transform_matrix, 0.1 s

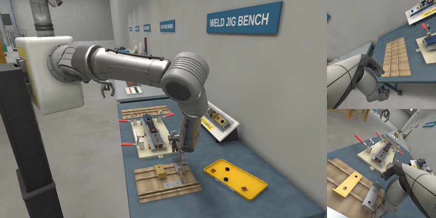R 445 -342 82, 0 0 -100, 42 91 0, 99, tips 9 -6 133, 25 108 135, 7 109 135, -11 43 71. L 493 500 187, 0 0 -100, -100 -8 0, 50, tips 13 -18 134, 26 -83 136, 7 -84 136, -11 -44 71. Base. Camera -136 -964 649, 58 73 -36, 77 -63 -3
right matrix: -0.905 0.425 -0.002 0.445 0.425 0.905 0.002 -0.342 0.002 0.001 -1.000 0.082; gripper: 0.099; thumb: 0.009 -0.006 0.133; index: 0.025 0.108 0.135; middle: 0.007 0.109 0.135; ring: -0.011 0.043 0.071
left matrix: 0.084 -0.996 -0.001 0.493 -0.996 -0.084 0.000 0.500 0.000 0.001 -1.000 0.187; gripper: 0.050; thumb: 0.013 -0.018 0.134; index: 0.026 -0.083 0.136; middle: 0.007 -0.084 0.136; ring: -0.011 -0.044 0.071
base: 0.000 0.000 0.000

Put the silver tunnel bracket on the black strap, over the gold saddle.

right matrix: -0.905 0.425 0.001 0.445 0.425 0.905 0.000 -0.340 -0.001 0.001 -1.000 0.064; thumb: 0.009 -0.007 0.133; index: 0.025 0.109 0.136; ring: -0.011 0.043 0.072
left matrix: 0.084 -0.996 -0.001 0.493 -0.996 -0.084 -0.001 0.500 0.001 0.001 -1.000 0.187; ring: -0.010 -0.043 0.071
